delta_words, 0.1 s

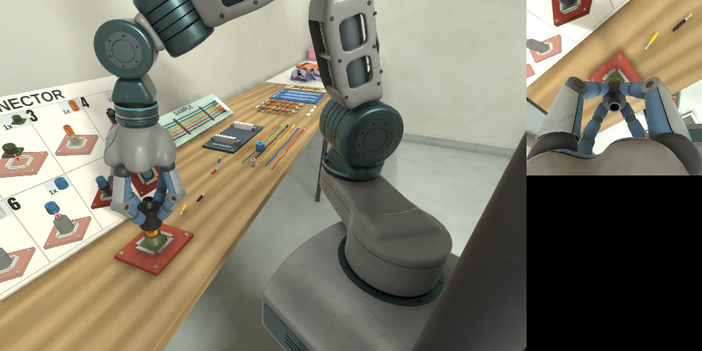R -199 307 402, -8 100 -2, 95 8 -30, 33, tips 0 -26 157, 26 0 157, 0 26 158, -26 0 157. Base. Camera 405, 1 51 86, 100 -1 0

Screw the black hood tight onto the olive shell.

R down 1 away 1 tipaway 1 ccw 1 close 15t500510496i484500493m500484493r514500494
